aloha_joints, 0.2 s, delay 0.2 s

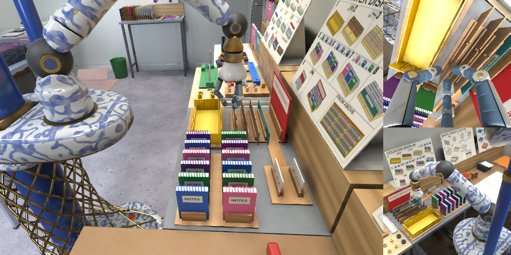R joints -30 45 -24 88 22 52 0, 567 123 114, -1 0 -100, 100 -3 -1, 25, tips 0 -21 147, 18 10 146, -18 10 147. Torso joints 574. Base. Camera 498 -624 507, -9 83 -55, 100 6 -6
[-0.523, 0.793, -0.424, 1.535, 0.381, 0.908, 0.001, 0.18, 0.000, -0.021, 0.147, 0.018, 0.010, 0.146, -0.018, 0.010, 0.147, 0.574, 0.000, 0.000, 0.000]

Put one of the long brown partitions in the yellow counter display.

[-0.519, 0.918, -0.396, 1.394, 0.401, 0.911, 0.040, 0.18, 0.000, -0.021, 0.147, 0.018, 0.010, 0.147, -0.018, 0.010, 0.147, 0.574, 0.000, 0.000, 0.000]
